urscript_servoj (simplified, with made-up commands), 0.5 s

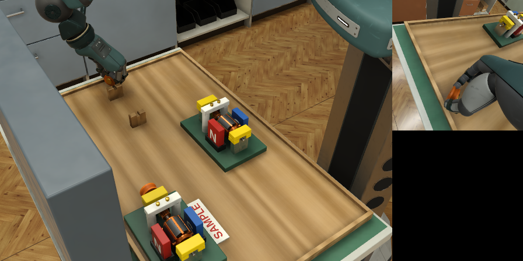R joints 7 78 43 84 -142, 632 -99 35, 5 -38 -93, -77 58 -28, 14, tips 15 26 124, 15 67 126, 7 43 68. Torso joints 751. Base. Camera 630 792 665, -17 -71 -69, -97 24 -1
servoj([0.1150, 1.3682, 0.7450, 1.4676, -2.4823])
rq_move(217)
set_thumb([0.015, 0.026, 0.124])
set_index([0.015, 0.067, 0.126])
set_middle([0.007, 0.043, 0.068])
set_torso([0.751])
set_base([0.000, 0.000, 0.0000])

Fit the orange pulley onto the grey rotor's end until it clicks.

servoj([0.1146, 1.3483, 0.7658, 1.4665, -2.4818])
rq_move(255)
set_thumb([0.015, 0.031, 0.123])
set_index([0.016, 0.061, 0.124])
set_middle([0.007, 0.044, 0.066])
